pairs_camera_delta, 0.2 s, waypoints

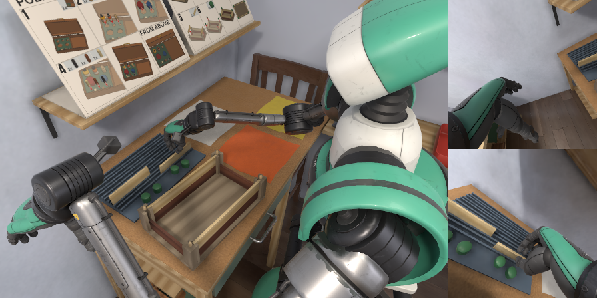R -166 0 1052, -10 70 71, -80 -48 36, 9, tips 15 37 123, 21 60 125, 4 62 125, -13 63 121, -28 65 109. L -287 155 548, 0 76 65, 94 22 -25, 96, tips 15 12 123, 21 -106 124, 4 -106 125, -13 -107 122, -28 -104 102. Base. Camera 1585, 0 -76 -65

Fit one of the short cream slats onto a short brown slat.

R: position x=-10 y=+1 z=+53 rotation rx=+0.1 ry=-0.5 rz=+0.3 grip=+6 thumb thumb_x=-1 thumb_y=-5 thumb_z=+1 index index_x=+0 index_y=+2 index_z=+0 middle middle_x=+0 middle_y=+0 middle_z=+0 ring ring_x=+0 ring_y=+0 ring_z=+0 little little_x=+0 little_y=+1 little_z=+0 | L: position x=+0 y=+0 z=+1 rotation rx=+0.0 ry=+0.0 rz=-0.2 | base forward=+1 left=+0 turn_left=+0.0
